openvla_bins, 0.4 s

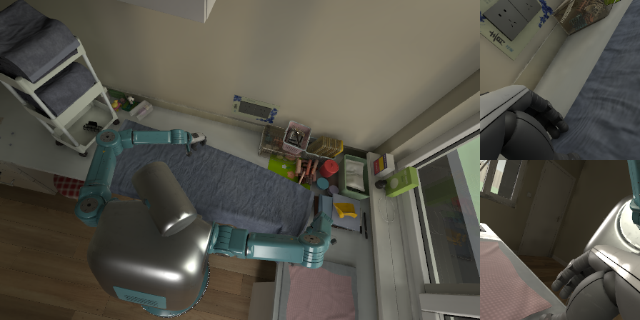R 255 460 1085, -27 87 41, -76 7 -65, 33, tips 15 23 124, 21 71 126, 4 70 125. L -226 -76 1315, -10 42 90, -72 60 -36, 31, tips 15 -24 124, 21 -69 125, 4 -70 125. Camera 1928, 15 -46 -88

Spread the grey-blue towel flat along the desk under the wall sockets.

160 128 119 139 154 147 86 128 128 128 128 127 128 128 128 128 128 128 128 128 128 128 83 128 128 128 128 128 128 128 128 128
